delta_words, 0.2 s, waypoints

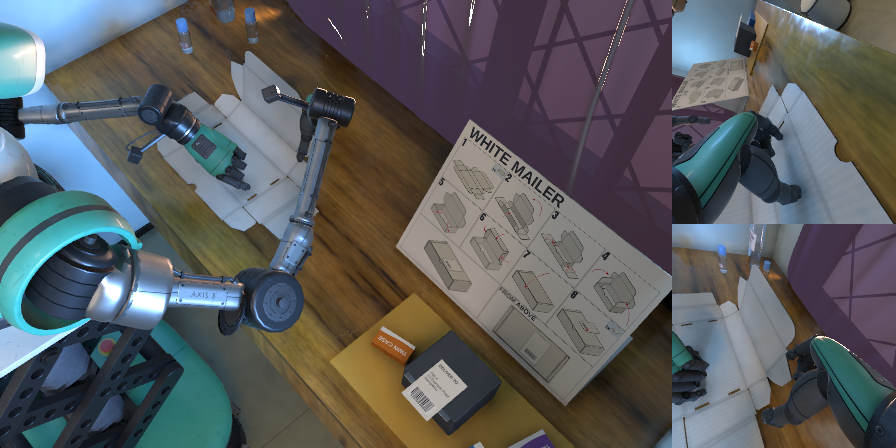R -60 1056 894, -26 96 -3, 13 7 99, 54, tips 16 -1 124, 15 94 127, 6 44 74, -10 40 66, -21 39 60. L -214 1170 889, 34 90 29, -67 2 74, 49, tips 10 -2 123, 12 -87 125, 6 -44 73, -10 -41 64, -21 -39 58. Base. Camera 1185, 0 84 55, 100 0 0

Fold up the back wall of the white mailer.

R right 12 down 15 away 3 tipaway 1 ccw 10 tipleft 2 open 5t498495500i501503499m500500500l500500500 L right 1 down 21 away 5 tipnear 1 tipleft 1 close 2t506497501i502498501m500500500r500500499l499500499 B500500500
